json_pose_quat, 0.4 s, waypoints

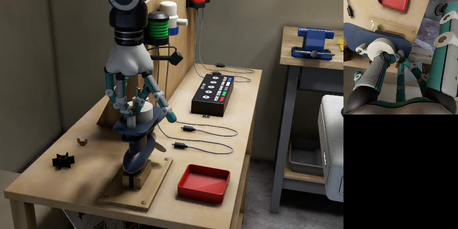R 576 65 219, -1 0 -100, 67 75 0, 10, tips 0 -12 147, 109 -35 133, 8 11 147, -8 12 147, -108 -35 133. Base. Camera 278 882 606, 22 -88 -42, -97 -25 2
{"arm": {"position": [0.576, 0.065, 0.219], "rotation": [0.002, -0.357, -0.934, 0.002], "gripper": 0.010, "thumb": [0.000, -0.012, 0.147], "index": [0.109, -0.035, 0.133], "middle": [0.008, 0.011, 0.147], "ring": [-0.008, 0.012, 0.147], "little": [-0.108, -0.035, 0.133]}, "base": [0.000, 0.000, 0.000]}

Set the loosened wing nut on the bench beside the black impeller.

{"arm": {"position": [0.576, 0.065, 0.226], "gripper": 0.000, "thumb": [0.000, -0.008, 0.145], "index": [0.102, -0.033, 0.138], "middle": [0.006, 0.008, 0.146], "ring": [-0.006, 0.007, 0.144], "little": [-0.107, -0.034, 0.135]}}
